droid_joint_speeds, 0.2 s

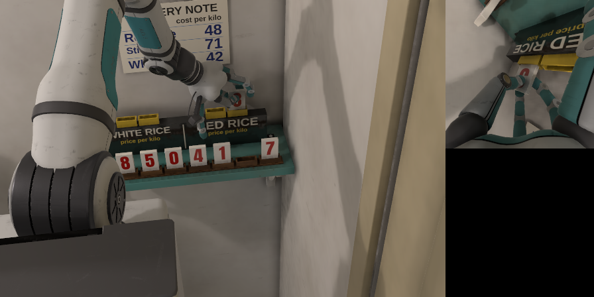R joints 12 50 95 97 -35 -124, 685 -272 138, 30 -64 -71, 95 18 24, 21, tips 0 2 142, 111 -36 130, 15 22 150, -16 22 151, -37 -12 146. Torso joints 860. Camera -471 -157 898, 79 -5 -62, -10 -99 -5

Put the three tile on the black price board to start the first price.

[0.00, 0.03, -0.01, -0.04, 0.00, 0.04, 0.96, 0.000, 0.000, 0.000, 0.000, 0.000, 0.000, 0.000, 0.000, 0.000, 0.000, 0.000, 0.000, 0.000, 0.000, 0.000, 0.000]
